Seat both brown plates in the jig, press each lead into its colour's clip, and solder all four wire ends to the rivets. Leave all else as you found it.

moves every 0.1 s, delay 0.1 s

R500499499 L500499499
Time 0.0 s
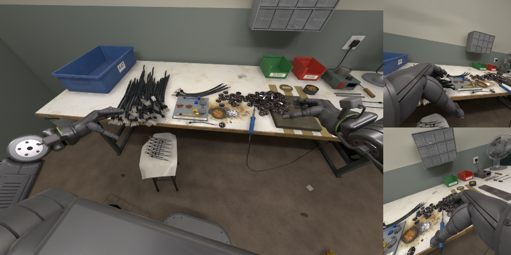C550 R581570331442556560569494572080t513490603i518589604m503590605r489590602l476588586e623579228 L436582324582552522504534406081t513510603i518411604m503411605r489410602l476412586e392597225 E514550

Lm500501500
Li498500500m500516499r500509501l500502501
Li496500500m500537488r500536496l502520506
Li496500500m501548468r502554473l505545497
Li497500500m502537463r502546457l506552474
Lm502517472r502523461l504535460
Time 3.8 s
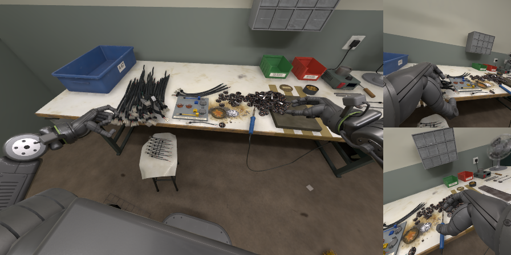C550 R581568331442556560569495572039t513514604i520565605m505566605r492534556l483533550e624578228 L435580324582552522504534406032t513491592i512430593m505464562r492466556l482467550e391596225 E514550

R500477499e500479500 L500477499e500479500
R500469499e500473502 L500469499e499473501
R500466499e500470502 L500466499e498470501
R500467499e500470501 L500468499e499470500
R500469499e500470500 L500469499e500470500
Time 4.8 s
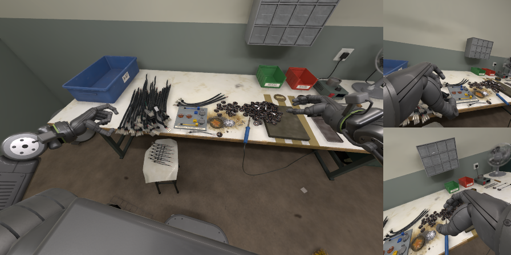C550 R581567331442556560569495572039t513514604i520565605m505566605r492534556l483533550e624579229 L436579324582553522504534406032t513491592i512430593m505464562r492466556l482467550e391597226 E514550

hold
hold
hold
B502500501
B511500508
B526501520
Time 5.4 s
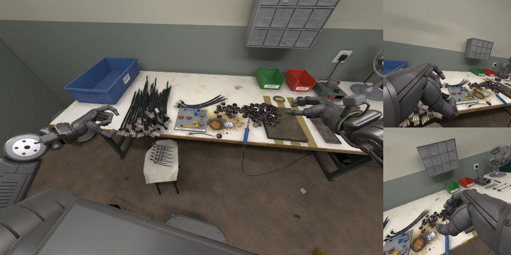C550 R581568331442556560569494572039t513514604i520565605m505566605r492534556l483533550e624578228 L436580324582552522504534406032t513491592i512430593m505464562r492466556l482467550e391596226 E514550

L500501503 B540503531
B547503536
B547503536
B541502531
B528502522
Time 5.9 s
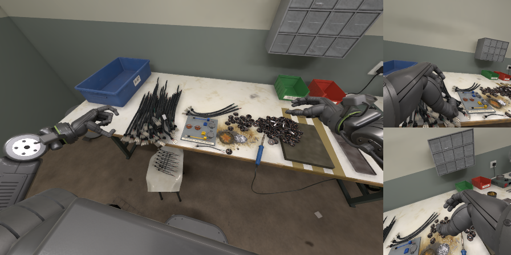C550 R581568330442556559569495572039t513514604i520565605m505566605r492534556l483533550e623578223 L435580324582553522504534406032t513491592i512430593m505464562r492466556l482467550e391596223 E514550

B512501510
hold
hold
hold
hold
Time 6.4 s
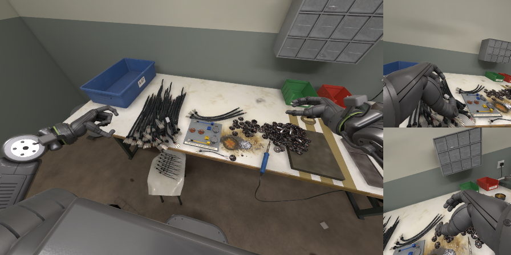C550 R581567331442556560569494572039t513514604i520565605m505566605r492534556l483533550e624578229 L435580324582552523504535406032t513491592i512430593m505464562r492466556l482467550e392596226 E514550

hold
hold
hold
hold
hold
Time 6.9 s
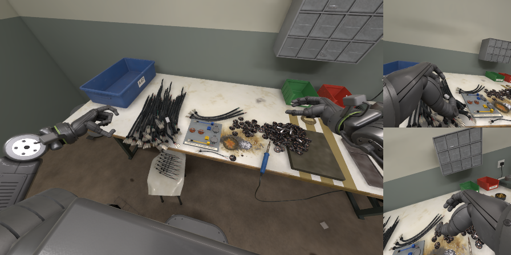C550 R581568331442556560569494572039t513514604i520565605m505566605r492534556l483533550e624578228 L436580324582552522504534406032t513491592i512430593m505464562r492466556l482467550e391596225 E514550

hold
E492495
E469483
E440468
E420458
E422459
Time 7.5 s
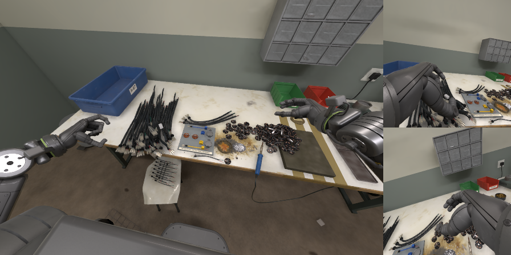C547 R571569338437556553561495579039t513514604i520565605m505566605r492534556l483533550e623579240 L426581317579553531513534407032t513491592i512430593m505464562r492466556l482467550e393597214 E508546

E445471
hold
hold
hold
hold
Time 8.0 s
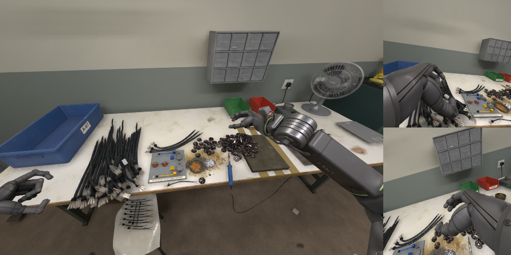C538 R538572352424556534537495593039t513514604i520565605m505566605r492534556l483533550e616582272 L406584292568553551538534414032t513491592i512430593m505464562r492466556l482467550e401600183 E492538

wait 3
L501500500
L502502503500500499500
L504506508499500498500e499507509
L507510515499501496500e498512515
L511514522498501494500e498516522
L516517529497502494500e496518528
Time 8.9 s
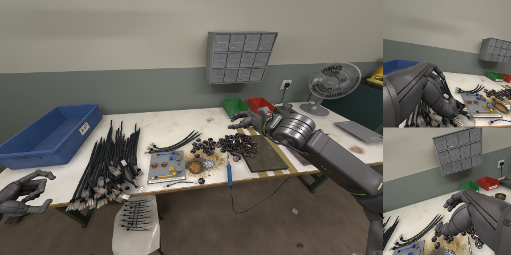C538 R538572352424556534537494593039t513514604i520565605m505566605r492534556l483533550e616582272 L406586294569551551539533414032t513491592i512430593m505464562r492466556l482467550e401602185 E492538

L521520535496503493500e496520535
L528522540495504494500e495520541
L536523545495504495500e495520547
L543523549494505497500e495518553
L551522552494506499500
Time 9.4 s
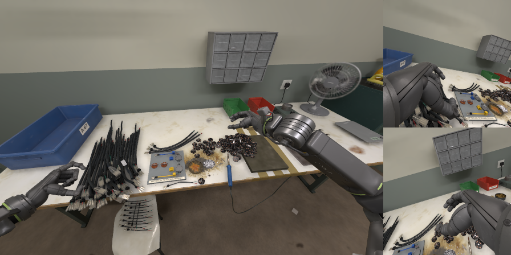C538 R538572352424556534537494593039t513514604i520565605m505566605r492534556l483533550e616582272 L416594308576547545538524411032t513491592i512430593m505464562r492466556l482467550e399610200 E492538

L557520553494507502500
L562519551494507505500e494504566
L565518548495507509500e493498567
L565518544496507513500e492491567
L562518540498506516500e493485566
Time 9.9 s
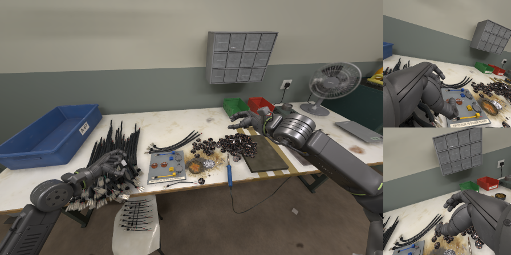C538 R538572351424556534537495593039t513514604i520565605m505566605r492534556l483533550e616582272 L439603329578553533528517406032t512491592i512430593m505464562r492466556l482467550e397614225 E492538

L556518535500505519500e493479563
L549518531502504522500e494474559
L539518527505502524500e494470555
L529517524507501525500e493466550
L518517522508501525500e493464544
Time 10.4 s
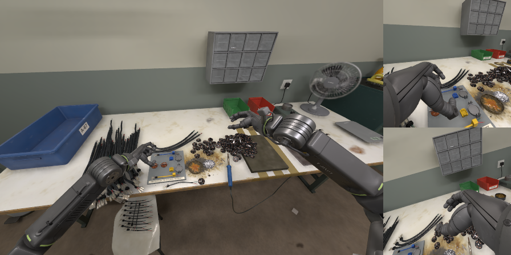C538 R538572351424556534537495593039t513514604i520565605m505566605r492534556l483533550e616582272 L461612344564572527516523404032t512491592i512430593m505464562r492466556l482467550e394606250 E492538

L508515520509501524500e494463538
L500513519510500523500e494463532
L493510517511500521500e494465526
L489508515511500519500e495467522
L487505513509500517500e496471517
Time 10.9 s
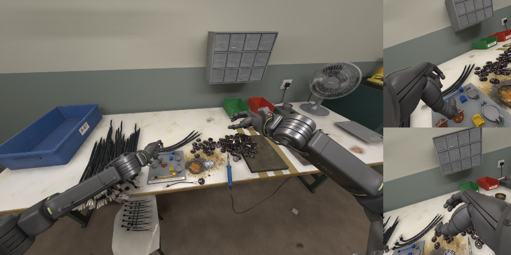C538 R538572351424556534537495593039t513514604i520565605m505566605r492534556l483533550e616582272 L464619353538585537505538408032t512491592i512430593m505464562r492466556l482467550e391592265 E492538

L486504511508500514500e497476513
L487502508506500511500e498480510
L490501506505500508500e498486507
L493500503503500505500e499490505
Le500495503
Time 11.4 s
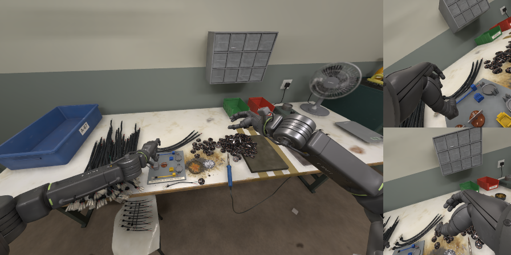C538 R538572351424556534537495593039t513514604i520565605m505566605r492534556l483533550e616582272 L459620358521586547496548413032t512491592i512430593m505464562r492466556l482467550e390582270 E492538

hold
hold
hold
L500501499499500501500t501494499i501506499
L500503498497499501500t501489499i501511499
L501509496493496503500t501489499
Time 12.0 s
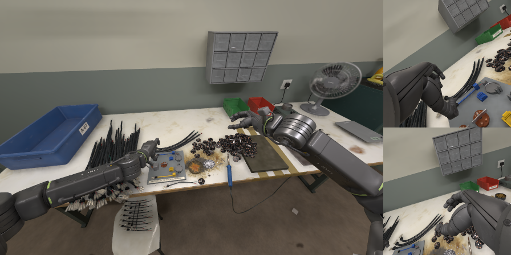C538 R538572351424556534537495593039t513514604i520565605m505566605r492534556l483533550e616582272 L458621358519586548495549413031t513491592i513431593m505464562r492466556l482467550e390580271 E492538

L502515494489494504500t501491499i501510499
L503521492485492505500t501493499
L503525491483490506500i501505500
L504526491482489506500t501496500i501505500
L503526491481489507500t500502500i501503499
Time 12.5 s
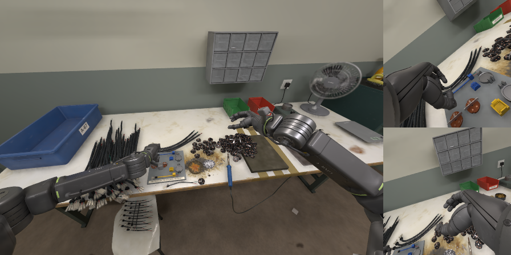C538 R538572351424556534537495593039t513514604i520565605m505566605r492534556l483533550e616582272 L458627356511593535501535406010t514477590i514444591m505464562r492466556l482467550e393580275 E492538

L503524493482490506500t500495497i502511495m500500498r500500498l500500499
L502521496483492506500t500499500i500501500m500499500r499500500l501500500
L501515498488494504500t500498500i499500501m500500501r499500500
L501509499492496503500t501493498i501504499m500500499r500500499l500500499
Lt500500501i499498501m500500501r501500500l500500501
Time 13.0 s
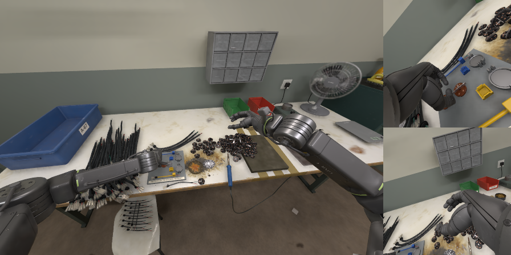C538 R538572351424556534537495593039t513514604i520565605m505566605r492534556l483533550e616582272 L459637353500599512511512401005t515474590i515450591m505463562r491466555l482467550e400581281 E492538

hold
Lm500500501r500500501l500500501
hold
Li500499500
hold
hold
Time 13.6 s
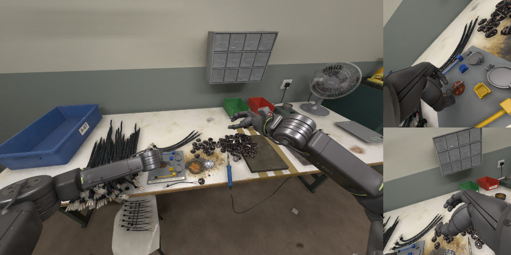C538 R538572351424556534537495593039t513514604i520565605m505566605r492534556l483533550e616582272 L459638353498600509513509401006t514474591i515448591m505463563r492466555l482467550e402581282 E492538

hold
L501501500
L503503500500499499500e504498504
L506507501e507501505
L507511502
L506511501500499499500
L503509500
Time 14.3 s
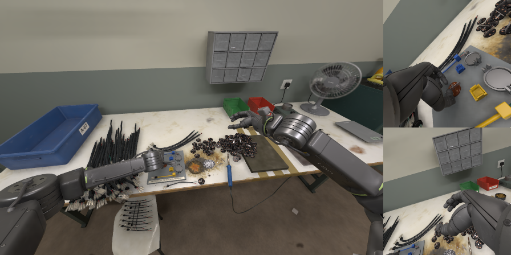C538 R538572351424556534537495593039t513514604i520565605m505566605r492534556l483533550e616582272 L461641354499600509514509401006t514474591i515448591m505463563r492466555l482467550e403582284 E492538

L500505499
L500503499500500500500
hold
hold
L499501499
hold
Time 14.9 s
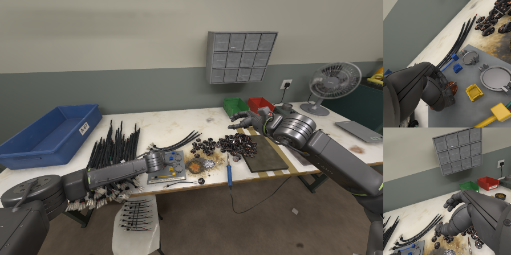C538 R538572351424556534537495593039t513514604i520565605m505566605r492534556l483533550e616582272 L462643354499600509515509401005t514473590i515448591m505463563r492466555l482467550e405583284 E492538

Lt500496500i500505500
L499500499
hold
Lt500498501i500505500
Lt500503501i500505500
hold
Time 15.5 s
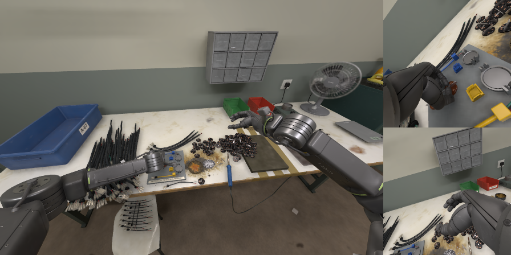C538 R538572351424556534537495593039t513514604i520565605m505566605r492534556l483533550e616582272 L462643354499600509515509401000t514470590i515453592m505463562r492466555l482467550e405583284 E492538

Lt501500500i500501499
L500500499t501496499i501502498m500500498r500500498l501500498
Lm500500497
L500498499500502500500r500500497
L500495499500504500500m500500497l500500498
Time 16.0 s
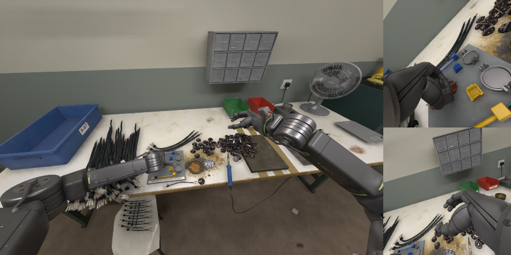C538 R538572351424556534537495593039t513514604i520565605m505566605r492534556l483533550e616582272 L462643354499600509515509401000t515468590i517457590m505463560r492466554l482467549e405583284 E492538

L499489499500510500500m500500497r500500498l500500498
L499484500500515500500t500498499r500500498
L501482501500520500500i500502499m500500498l500499498
L504483502500523500500r500499498
L507488504500525499500
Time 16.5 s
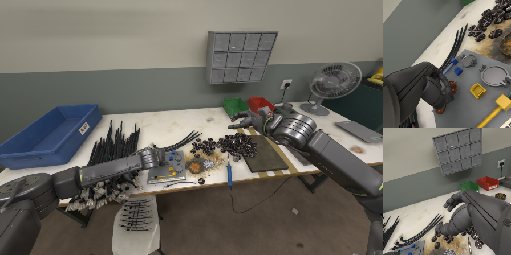C538 R538572351424556534537495593039t513514604i520565605m505566605r492534556l483533550e616582272 L462639354500600508500508400000t515468590i517457590m505463557r492466551l482467546e402580283 E492538

L510492506500525499500e497485503
L512496507501525499500
L513498508501525500500
L514499507500525500500r500499500
L514499507500525500500
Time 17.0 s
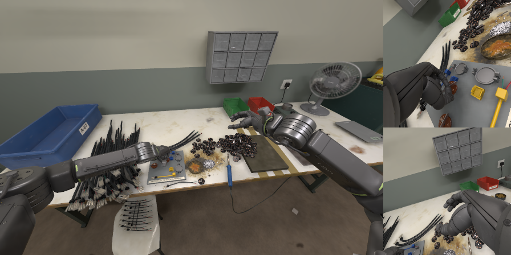C538 R538572351424556534537495593039t513514604i520565605m505566605r492534556l483533550e616582272 L467636357503600508462509408000t515468590i516457590m506463556r492466550l482466545e400574284 E492538

L514499508500525499500
L514498508500526499500
L514498509501526499500
L514498509501525500500
L514498509501525500500
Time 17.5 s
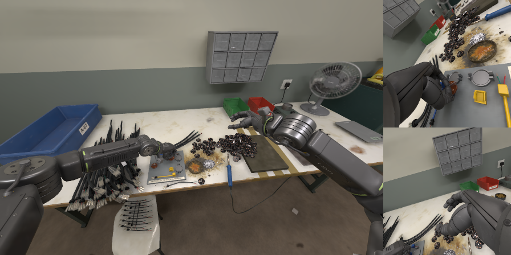C538 R538572351424556534537495593039t513514604i520565605m505566605r492534556l483533550e616582272 L472636360506600506434508425000t515468590i516457590m506463556r492465550l482466545e405570289 E492538

L514499508500525500500
L514499507500526499500
L514500507500526499500
L513502506501525499500
L511504504501522500500
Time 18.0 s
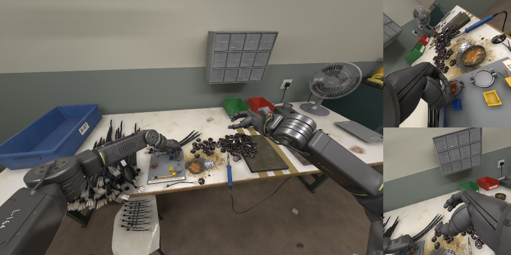C538 R538572351424556534537495593039t513514604i520565605m505566605r492534556l483533550e616582271 L478636364508600503411508455000t515468590i516457590m506463556r492465550l482466545e415576292 E492538

L507504502501517500500
L503504500501511500500
L500503499501506500500
hold
L499500498500501500500
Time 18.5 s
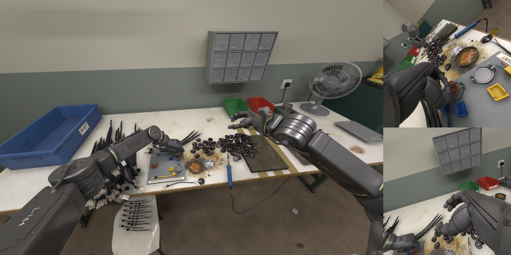C538 R538572351424556534537495593039t513514604i520565605m505566605r492534556l483533550e616582271 L481637366509600502404509473000t515468590i516457590m506463556r492465550l482466545e424579295 E492538

hold
hold
L500499499
hold
hold
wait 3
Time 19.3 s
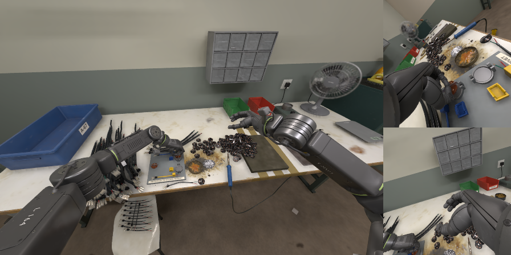C538 R538572351424556534537495593039t513514604i520565605m505566605r492534556l483533550e616582271 L481638366509600502404509474000t515468590i516457590m506463556r492465550l482466545e425579295 E492538

L498499498
hold
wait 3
L500499498500501500500
L500500498500502500500
L500503498500503500500
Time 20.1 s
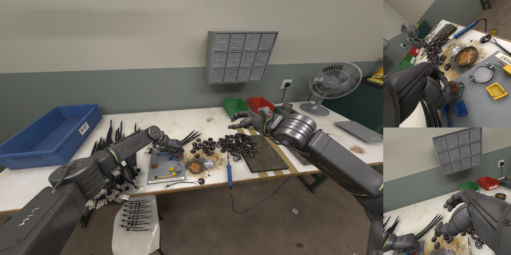C538 R538572351424556534537495593039t513514604i520565605m505566605r492534556l483533550e616582271 L481638365509600502404509474000t515468590i516457590m506463556r492465550l482466545e424579295 E492538

L500507498
L500509498
L500509498
L499507499
L499504499
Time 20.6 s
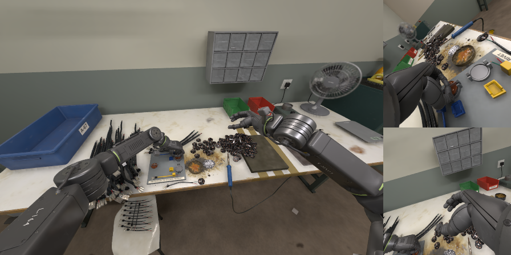C538 R538572351424556534537495593039t513514604i520565605m505566605r492534556l483533550e616582271 L481640365509600502403509477000t515468590i516457590m506463556r492465550l482466545e426581295 E492538

L499502499
L499501499
hold
hold
hold
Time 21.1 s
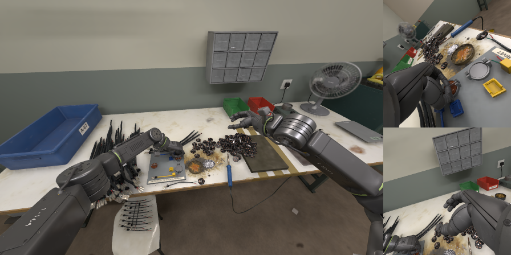C538 R538572351424556534537495593039t513514604i520565605m505566605r492534556l483533550e616582272 L481642365509600502403509477000t515468589i516456591m506463556r492465550l482466545e427582295 E492538

hold
Lt500499500i500501500
L499498498t501500500i500501500
Lt500501500i500499500
L499497499t500502500i500498500
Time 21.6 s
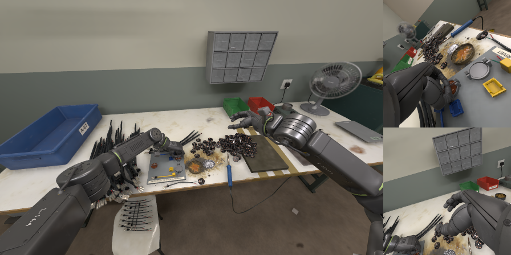C538 R538572351424556534537495593039t513514604i520565605m505566605r492534556l483533550e616582271 L481642365509600502403509477000t515468589i516456591m506463556r492465550l482466545e427582295 E492538

L499495499t500503500i500497500
L499492499t500504500i500497500
L496486497500496500500i499494500m500500501r500500501l500500501e487490500
L492481496500492500500m500500503r500501502
L486483493500485500500t500501501m500500505r500502503l500500502
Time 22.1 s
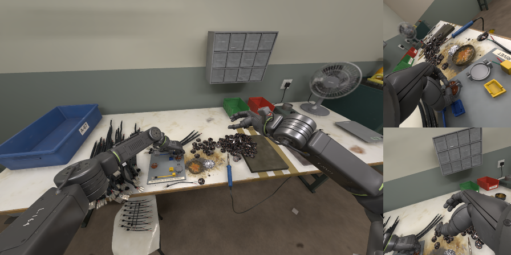C538 R538572351424556534537495593039t513514604i520565605m505566605r492534556l483533550e616582271 L481640365508600502403509476002t515472589i516452591m506463556r492465550l482466545e425580295 E492538

L482489491500480500500t500501501r500502503
L479495490500477499500m500500503
L479498490500476499500r500500502l500500501
L479499490500476499500r500499502l501501503
L479500489500476500500e474481489
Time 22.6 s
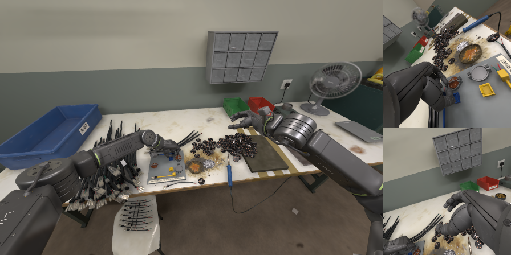C538 R538572351424556534537495593039t513514604i520565605m505566605r492534556l483533550e616582271 L475635363507600504411508454005t515473590i515448591m506464561r492467553l482466547e411575291 E492538

L479499489500476500500e477478490
L479499489500476499500e481479492
L479499489500475499500
L479499490500475499500
L479499490500475500500
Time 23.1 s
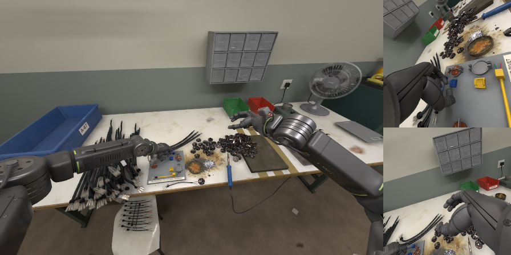C538 R538572351424556534537495593039t513514604i520565605m505566605r492534556l483533550e616582271 L465636359506600507434509425005t515473590i515448591m506464562r492466555l483467550e401567286 E492538

L479499490500475500500
L479499491500475500500
L478499491500475500500
L479500491500475500500
L479499491501476500500
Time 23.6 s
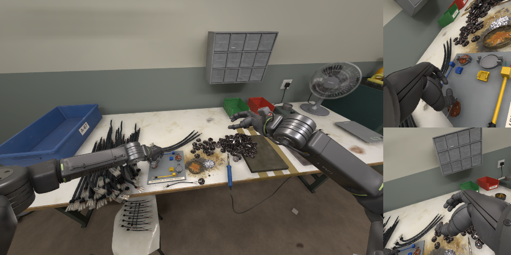C538 R538572351424556534537495593039t513514604i520565605m505566605r492534556l483533550e616582271 L457636355503600508464508407005t515473590i515448591m506464562r492466555l483467550e395570280 E492538

L479499491501476500500
L479500491501476500500e496506494
L483504493500477500500
L488508495500479500500
L494509497500484500500
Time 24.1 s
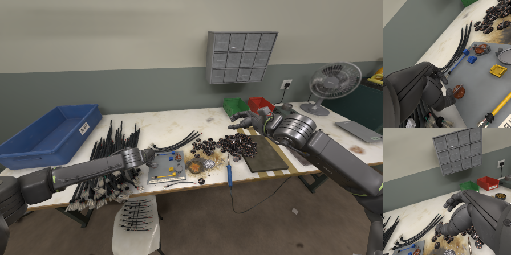C538 R538572351424556534537495593039t513514604i520565605m505566605r492534556l483533550e616582272 L448636352501600509498509400005t515473590i515448591m506464562r492466555l483467550e392573276 E492538

L497507498500489501500
hold
hold
L500500499500499500500
hold
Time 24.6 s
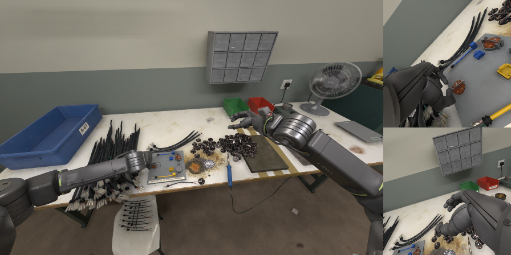C538 R538572351424556534537495593039t513514604i520565605m505566605r492534556l483533550e616582272 L446639351499600509513509401005t515473590i515448591m506464562r492466555l483467550e393576277 E492538

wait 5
L501499499
hold
hold
hold
hold
L501501500
L503503501
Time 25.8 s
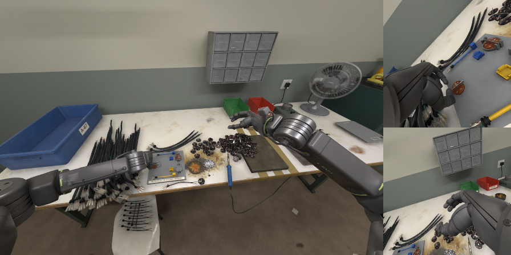C538 R538572351424556534537495593039t513514604i520565605m505566605r492534556l483533550e616582272 L447639351499600509513509401005t515473590i515448591m506464562r492466555l483467550e394576277 E492538

L506508501
L507511501
L506512501
L503509500
L501505500
